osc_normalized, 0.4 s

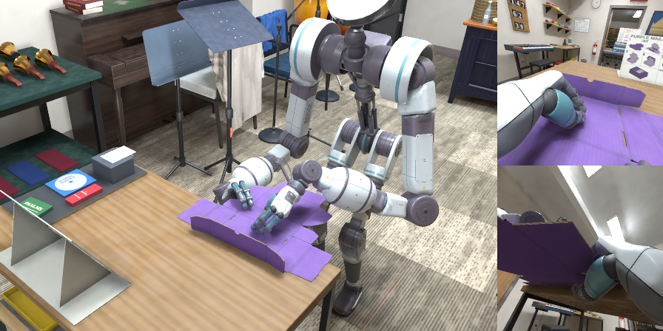R 567 -112 800, 48 87 -11, 20 2 98, 28, tips 21 33 153, 30 82 155, 6 82 155. L 658 -3 829, 50 -45 -74, -80 -57 -19, 0, tips 21 -50 153, 30 -65 154, 6 -63 153. Base. Camera 1692 750 1841, -68 -52 -52, -62 78 2

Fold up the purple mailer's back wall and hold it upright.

[0.000, 0.000, 0.000, 0.000, 0.000, 0.000, 0.80, 0.001, 0.030, 0.004, 0.000, -0.046, 0.001, 0.000, -0.044, 0.000, 0.000, 0.000, 0.000, 0.000, 0.000, 0.000, 1.00, 0.000, 0.000, 0.000, 0.000, 0.000, 0.000, 0.000, 0.000, 0.000, 0.000, 0.000, 0.000]
